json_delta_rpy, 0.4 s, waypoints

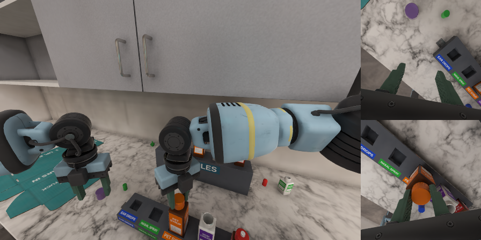R 445 6 138, 0 -1 -100, 52 -86 0, 33. L 462 256 143, 1 0 -100, 20 -98 0, 59. Base. Camera 198 0 470, 94 0 -34, 0 -100 0

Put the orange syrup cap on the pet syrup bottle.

{"right": {"position": {"x": 0.3, "y": -3.2, "z": -4.2}, "rotation": {"roll": -0.1, "pitch": -0.3, "yaw": -49.2}, "grip": 0.26}, "left": {"position": {"x": 0.6, "y": -0.2, "z": -0.2}}}
